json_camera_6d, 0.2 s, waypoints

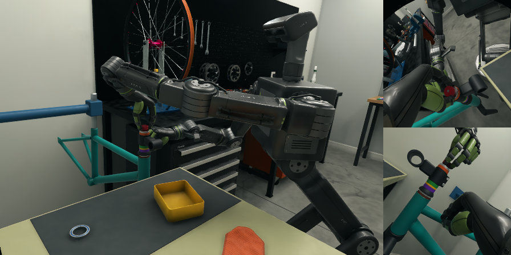R -181 90 1053, -65 74 -18, -55 -62 -56, 0, tips 14 42 123, 21 51 126, 4 50 125, -12 51 122, -28 53 109. L -170 -6 931, -7 96 28, -68 16 -71, 19, tips 15 -31 124, 24 -65 125, 6 -65 125, -10 -40 62, -21 -39 57. Base. Camera 414, 6 -96 -28
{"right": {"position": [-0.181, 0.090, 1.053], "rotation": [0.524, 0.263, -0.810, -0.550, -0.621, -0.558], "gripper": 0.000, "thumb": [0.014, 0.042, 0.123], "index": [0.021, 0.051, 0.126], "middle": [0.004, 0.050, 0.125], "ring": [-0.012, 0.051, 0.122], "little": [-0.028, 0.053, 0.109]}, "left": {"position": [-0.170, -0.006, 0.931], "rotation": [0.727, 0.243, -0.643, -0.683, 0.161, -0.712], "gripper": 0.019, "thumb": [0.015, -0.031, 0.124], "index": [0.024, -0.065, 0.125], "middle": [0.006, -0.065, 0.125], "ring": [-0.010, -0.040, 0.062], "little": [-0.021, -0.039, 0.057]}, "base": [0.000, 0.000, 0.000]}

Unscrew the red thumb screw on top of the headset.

{"right": {"position": [-0.180, 0.090, 1.053], "rotation": [0.524, 0.263, -0.810, -0.550, -0.621, -0.558], "gripper": 0.000, "thumb": [0.015, 0.044, 0.123], "index": [0.022, 0.048, 0.125], "middle": [0.004, 0.049, 0.125], "ring": [-0.012, 0.051, 0.122], "little": [-0.028, 0.054, 0.109]}, "left": {"position": [-0.170, -0.007, 0.931], "rotation": [0.739, 0.238, -0.631, -0.671, 0.166, -0.723], "gripper": 0.004, "thumb": [0.017, -0.052, 0.117], "index": [0.022, -0.053, 0.122], "middle": [0.005, -0.053, 0.121], "ring": [-0.010, -0.040, 0.059], "little": [-0.021, -0.039, 0.055]}, "base": [0.000, 0.000, 0.000]}
